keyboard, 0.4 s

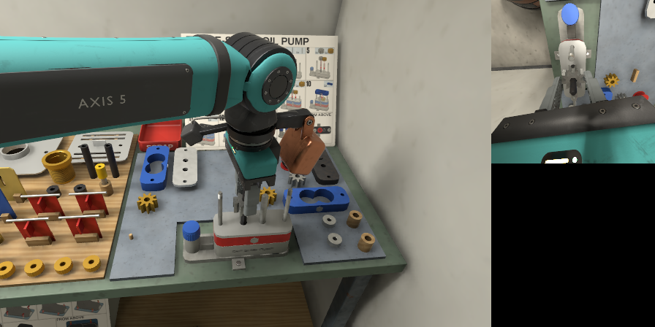R 21 385 385, 0 100 0, -30 0 95, 40. Camera 512, 3 63 78, 100 -5 0

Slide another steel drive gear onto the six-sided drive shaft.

> f28 x8
